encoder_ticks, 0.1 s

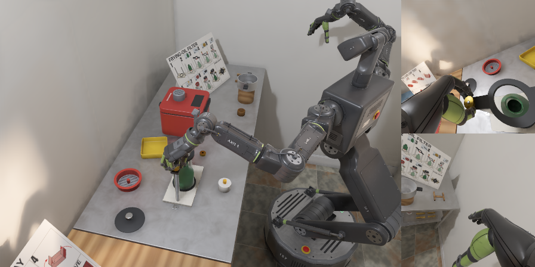R joints 126 67 -79 112 -90 104 -128, 401 -310 345, 0 0 -100, 99 -16 0, 96, tips 15 -12 123, 21 106 124, 4 106 125, -13 107 122, -28 104 102. L joints 84 106 -65 82 69 -77 31, 283 741 203, 1 1 -100, -55 -84 -1, 21, tips 15 -29 124, 24 -64 125, 6 -65 125, -10 -40 63, -21 -39 57. Torso joints 327. Base. Camera -386 1221 1049, 57 -51 -65, -67 -74 0
3480,2807,1149,3324,1024,3226,596,96,15,-12,123,21,106,124,4,106,125,-13,107,122,-28,104,102,3000,3259,1314,2981,2838,1167,2405,21,15,-29,124,24,-64,125,6,-65,125,-10,-40,63,-21,-39,57,327,0,0,2048

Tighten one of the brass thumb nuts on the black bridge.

3480,2807,1149,3324,1025,3226,596,96,15,-12,123,21,106,124,4,106,125,-13,107,122,-28,104,102,3000,3259,1315,2980,2838,1167,2405,6,18,-52,116,22,-53,122,6,-55,121,-10,-40,61,-20,-40,55,327,0,0,2048
